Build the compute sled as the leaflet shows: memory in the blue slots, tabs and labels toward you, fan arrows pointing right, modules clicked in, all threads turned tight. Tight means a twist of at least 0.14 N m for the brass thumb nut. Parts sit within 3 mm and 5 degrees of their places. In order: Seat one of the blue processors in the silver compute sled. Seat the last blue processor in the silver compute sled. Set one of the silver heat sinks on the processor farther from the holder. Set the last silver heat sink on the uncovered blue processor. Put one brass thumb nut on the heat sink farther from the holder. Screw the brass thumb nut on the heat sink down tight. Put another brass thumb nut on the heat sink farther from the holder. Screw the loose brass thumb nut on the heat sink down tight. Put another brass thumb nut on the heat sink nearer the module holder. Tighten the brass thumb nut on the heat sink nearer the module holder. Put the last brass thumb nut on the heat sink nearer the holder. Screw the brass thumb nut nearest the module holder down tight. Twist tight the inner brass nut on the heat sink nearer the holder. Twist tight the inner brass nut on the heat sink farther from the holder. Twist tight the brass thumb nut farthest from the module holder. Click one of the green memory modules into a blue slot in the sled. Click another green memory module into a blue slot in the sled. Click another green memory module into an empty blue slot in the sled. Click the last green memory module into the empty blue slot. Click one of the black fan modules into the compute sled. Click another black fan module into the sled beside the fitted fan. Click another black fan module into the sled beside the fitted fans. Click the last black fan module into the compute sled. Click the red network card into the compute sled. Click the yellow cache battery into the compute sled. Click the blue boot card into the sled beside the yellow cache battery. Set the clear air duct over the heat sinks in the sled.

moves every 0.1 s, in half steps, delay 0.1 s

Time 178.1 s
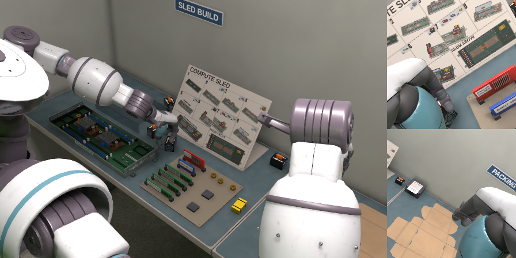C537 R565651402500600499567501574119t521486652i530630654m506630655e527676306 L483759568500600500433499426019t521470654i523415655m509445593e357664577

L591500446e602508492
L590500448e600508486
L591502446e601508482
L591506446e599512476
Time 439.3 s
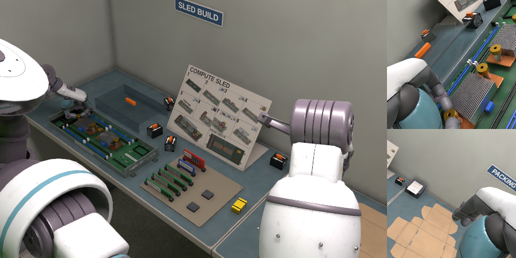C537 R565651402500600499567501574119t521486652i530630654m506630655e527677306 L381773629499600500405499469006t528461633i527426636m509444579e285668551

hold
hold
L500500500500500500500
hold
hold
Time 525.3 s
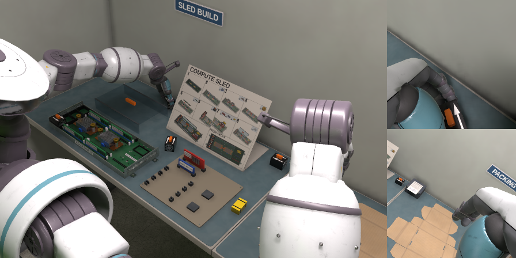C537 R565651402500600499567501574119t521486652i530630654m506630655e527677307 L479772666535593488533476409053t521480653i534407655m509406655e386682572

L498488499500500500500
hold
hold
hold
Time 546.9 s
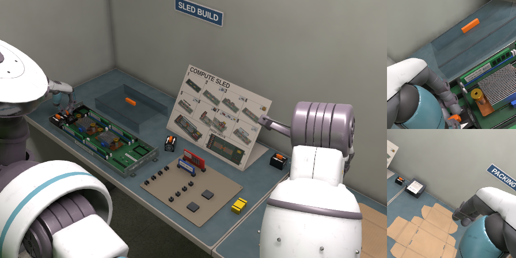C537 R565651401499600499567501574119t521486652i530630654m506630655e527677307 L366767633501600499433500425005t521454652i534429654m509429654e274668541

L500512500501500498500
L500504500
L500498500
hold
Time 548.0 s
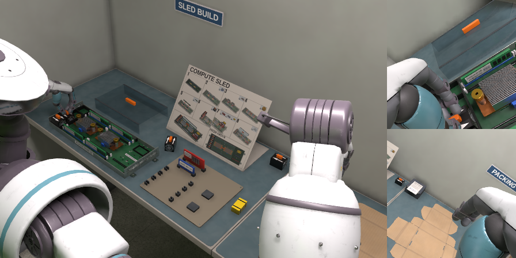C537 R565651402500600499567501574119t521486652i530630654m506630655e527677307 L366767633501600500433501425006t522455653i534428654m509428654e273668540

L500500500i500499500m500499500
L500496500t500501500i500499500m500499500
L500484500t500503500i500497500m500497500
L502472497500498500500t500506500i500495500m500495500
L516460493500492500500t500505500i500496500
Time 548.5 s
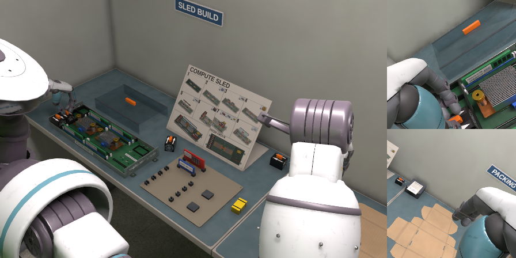C537 R565651402500600499567501574119t521486652i530630654m506630655e527677307 L366764633501600499434501425012t521458653i534425654m509425654e272667540

L533456487500484500500
L551468479499474502500
L564486473499468502500
L571496474499466502500
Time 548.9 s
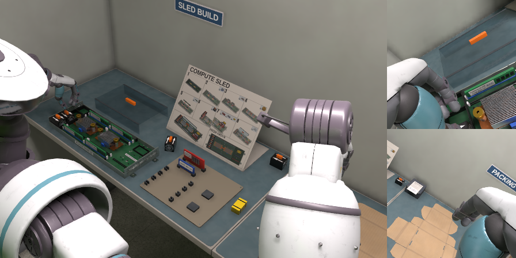C537 R565651402500600499567501574119t521486652i530630654m506630655e527677307 L374756629501600499446500416019t521462653i534422654m509422654e274667541

L571498474500464500500
L569500473500464500500
L569502473500464500500
L569502473499464502500
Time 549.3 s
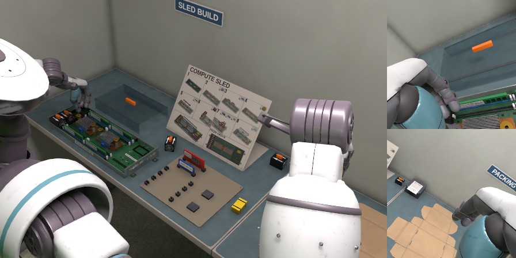C537 R565651402500600499567501574119t521486652i530630654m506630655e527677307 L388756625501600499467500406019t521462653i534422654m509422654e280668547

L570502471499464502500e566500550
L572500472499466502500
L571498474499466502500
L569502473499464502500
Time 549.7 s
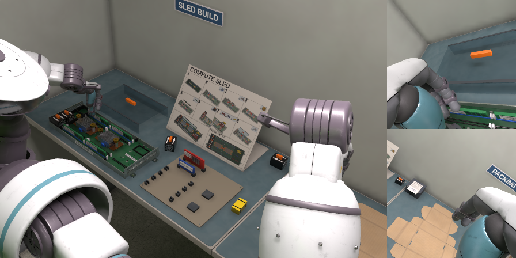C537 R565651402500600499567501574119t521486652i530630654m506630655e527677307 L403756619502600500493500400019t521462653i534422654m509422655e294669557

L569502473499464502500
L570502471499466502500
L570502471499466502500e597504540
L570502471499464502500e597502535
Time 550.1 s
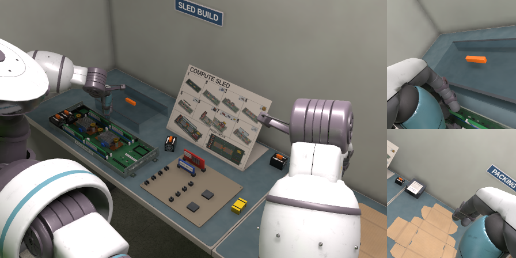C537 R565651402500600499567501574119t521486652i530630654m506630655e527677307 L419756612502600499523499403019t521462653i534422654m509422655e317671569

L571500474499464502500e600506530
L571502474499466502500e601510526
L569502473499466502500e601514521
L569500473499464502500e599514516
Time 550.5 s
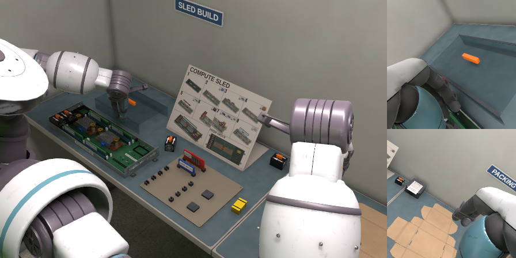C537 R565651402500600499567501574119t521486652i530630654m506630655e527677307 L433756607502600500545499411019t521462653i534422654m509422655e333672573

L569498473499464502500e598514510
L569500473500466500500e596514505
L569502473498466499500e594516501
L569500473497466501500e594518497
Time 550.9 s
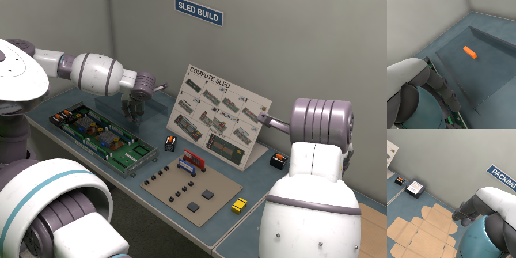C537 R565651402500600499567501574119t521486652i530630654m506630655e527677307 L448756601502600500567499426019t521462653i534422654m509422655e354675576

L569502473499466502500e598504494
L569500473500464500500e599480493
L569500473500464500500e599468488
L569500473500466500500e598466483
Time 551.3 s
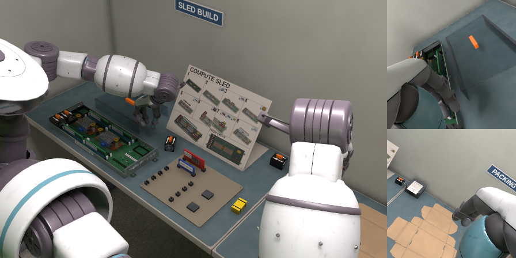C537 R565651402500600499567501574119t521486652i530630654m506630655e527677307 L463756595502600499584498447019t521462653i534422654m509422655e375675575

L568502475500466500500e595468479
L561514478500468500500e590472476
L551526479500472500500e580480474
L535526488498482499500e552494482
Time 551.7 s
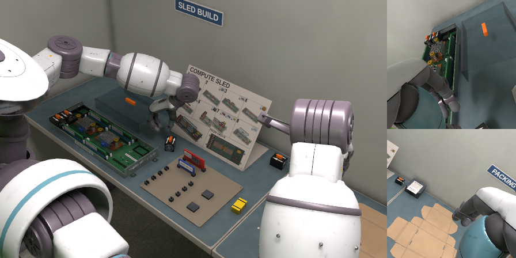C537 R565651402500600499567501574119t521486652i530630654m506630655e527677307 L479758589502600500596498473019t521462653i534422654m509422655e401668569

L517526494498492499500
L504518498
L500504500501500498500
hold
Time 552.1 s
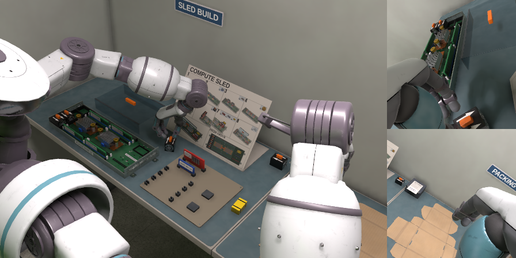C537 R565651402500600499567501574119t521486652i530630654m506630655e527677307 L482763587502600499598498479019t521462653i534422654m509422654e404669568

hold
L502508508
L504516516497500501500
L504522516
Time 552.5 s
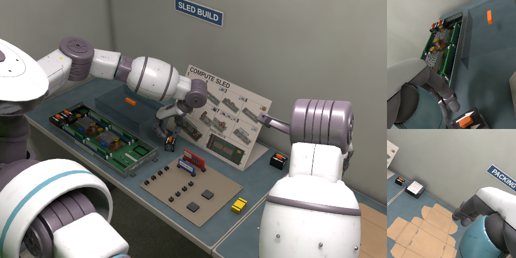C537 R565651402500600499567501574119t521486652i530630654m506630655e527677307 L482763588503600500598497479019t521462653i534422654m509422654e404670568

L504522514
L503518506
L501516503
L498512499
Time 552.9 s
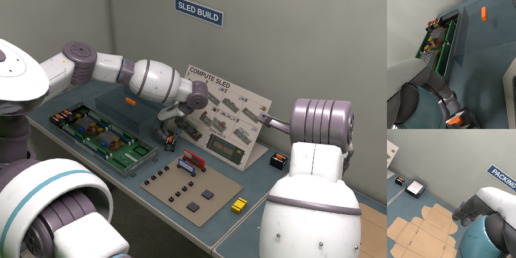C537 R565651402500600499567501574119t521486652i530630654m506630655e527677307 L483768591502600498598497479019t521462653i534422654m509422654e406673567

L498508499
Li500499501
hold
hold
L500502500498500499500t500497500i500502500m500503500
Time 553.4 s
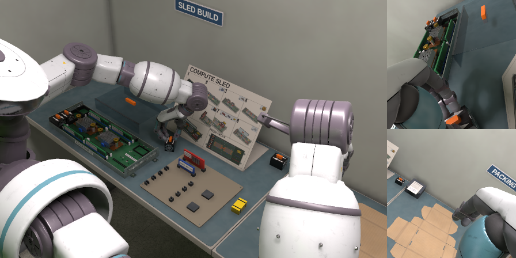C537 R565651402500600499567501574119t521486652i530630654m506630655e527677307 L483769591502600499598498479019t521462653i534423654m509422654e406674567

L500500500t500495500i500504500m500505500
Li500505500m500505500
Lt500496500i500505500m500505500
Lt500496500i500505500m500505500
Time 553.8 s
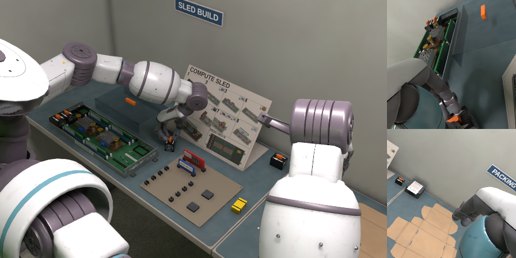C537 R565651402500600499567501574119t521486652i530630654m506630655e527677307 L483769591503600498598497479011t521458653i534426655m509427654e406674567

Lt500501500i500505500m500505500
Li500506500m500501500
Lt500496499i499502499m499502499
Lt501489497i499502498m499504498
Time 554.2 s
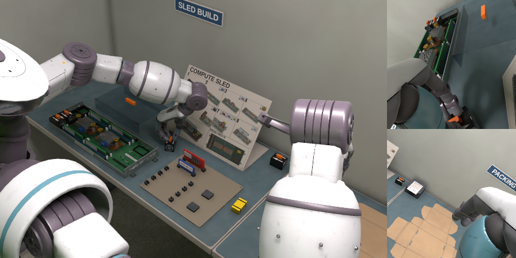C537 R565651402500600499567501574119t521486652i530630654m506630655e527677307 L483769591503600498598497479008t521459653i534431655m509430655e406674567

Lt501483495i498504497m499506497
L501500498i499506498
Lm500507497
hold
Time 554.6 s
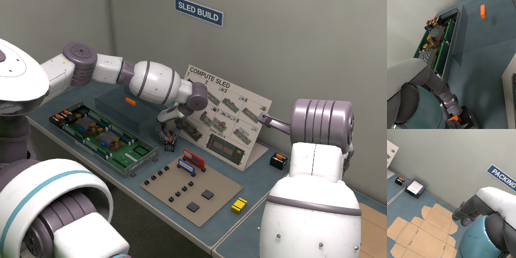C537 R565651402500600499567501574119t521486652i530630654m506630655e527677307 L483769591503600498598497479005t521456653i534430654m509430655e406674567

hold
L500494500
L500486500
L500474500
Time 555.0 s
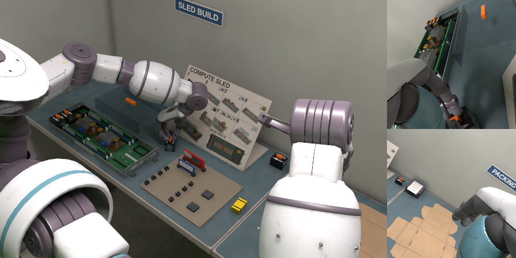C537 R565651402500600499567501574119t521486652i530630654m506630655e527677307 L483767591503600498598497479005t521456653i534430655m510430655e406673567

L500466500
L499470502e497478501
L499480502
L500490500
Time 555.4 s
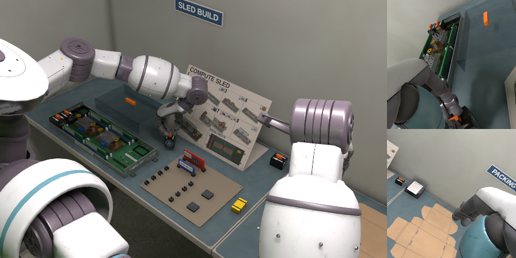C537 R565651402500600499567501574119t521486652i530630654m506630655e527677307 L483762591503600498598497479005t521456653i534430655m510430655e405670567

hold
hold
hold
L497484501500502500500
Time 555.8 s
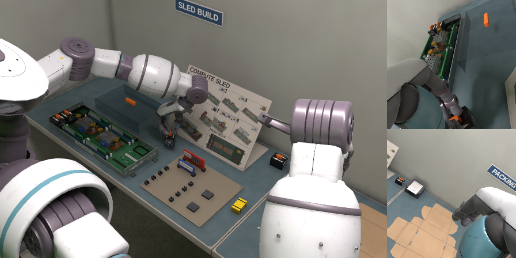C537 R565651402500600499567501574119t521486652i530630654m506630655e527677307 L483761591503600498598497479005t521456653i534430655m510430655e405669567

L491470504500506500500
L471460513500514500500
L452464523500524500500
L440472528500532500500
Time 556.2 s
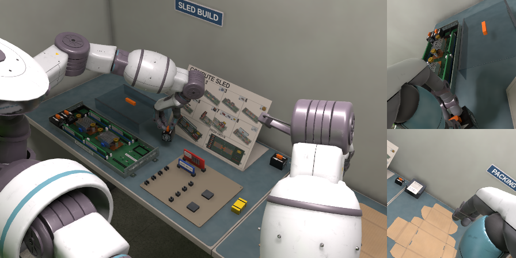C537 R565651402499600499567501574119t521486652i530630654m506630655e527677307 L479755593503600498596497471005t521456653i534430655m510430655e400666569

L434484531500536500500e422466522
L433492533500536500500e419470520
L434494531500536500500e417478516
L434496531500536500500e414482513
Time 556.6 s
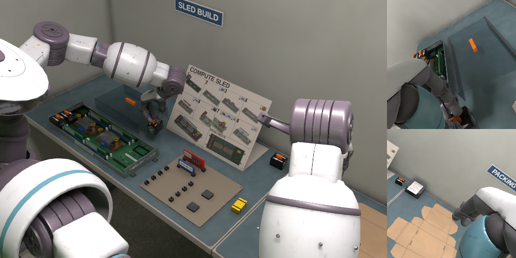C537 R565651402499600499567501574119t521486652i530630654m506630655e527677307 L465752599502600498585497447005t521456653i534430655m510430655e384659574

L435494532500536500500e412480509
L432498530500536500500e411486506
L434498531500538500500e406488503
L433496533500538500500e406488499
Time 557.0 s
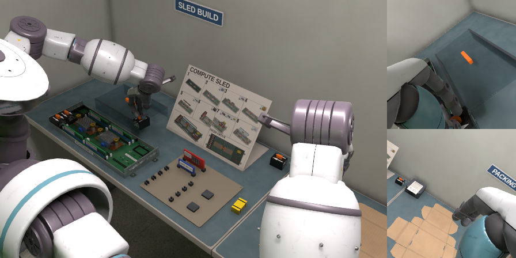C537 R565651402499600499567501574119t521486652i530630654m506630655e527677307 L450751606501600497566497425005t521456653i534430655m510430655e364655576

L432498530500536500500e404492495
L434494531500536500500e401496491
L434496531500536500500e401500487
L433496533501536498500e400500481
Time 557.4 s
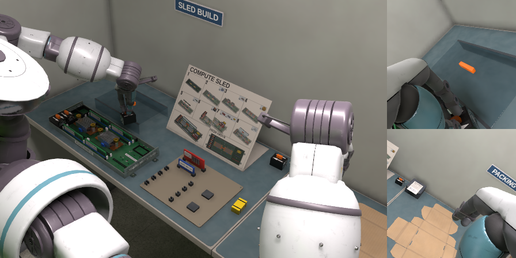C537 R565651402499600499567501574119t521486652i530630654m506630655e527677307 L434751614500600497540497408005t521456653i534430655m510430655e338654574

L433496533501536498500e400500477
L432498530500536500500
L432498530498536499500
L434494531499536497500e396528463
